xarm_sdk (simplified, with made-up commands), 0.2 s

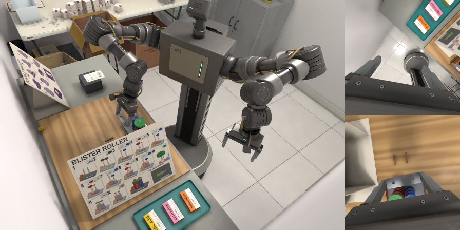R 499 -154 159, 32 -12 -94, -37 -93 -1, 89. L 479 415 315, 0 0 -100, 0 -100 0, 110. Base. Camera 1083 397 1090, -60 -28 -75, -50 86 8
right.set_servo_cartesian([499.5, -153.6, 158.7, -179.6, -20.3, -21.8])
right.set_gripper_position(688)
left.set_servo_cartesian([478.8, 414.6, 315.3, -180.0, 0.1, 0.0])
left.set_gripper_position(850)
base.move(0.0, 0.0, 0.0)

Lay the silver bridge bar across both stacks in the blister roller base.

right.set_servo_cartesian([456.3, -123.5, 166.5, -180.1, -19.9, -24.6])
right.set_gripper_position(613)
left.set_servo_cartesian([478.7, 414.7, 315.5, -180.0, 0.0, 0.0])
